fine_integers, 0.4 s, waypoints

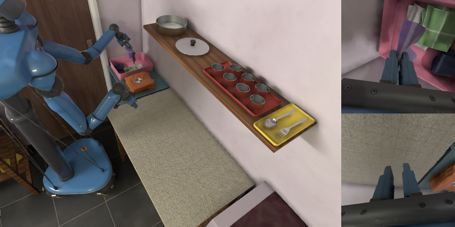R 486 -204 173, 41 7 -91, -33 94 -7, 20. L 746 381 231, 52 0 -85, -85 0 -52, 10. Base. Camera 118 -1066 1147, 42 52 -75, 83 -56 7
48579,-20401,17257,-4704,26661,22,2049,74637,38057,23059,-19085,19143,-5406,1000,0,0,0

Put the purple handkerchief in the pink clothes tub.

48558,-20395,17269,-4704,26661,24,2049,82319,40748,18649,-18645,18750,-5921,593,-3,11,1
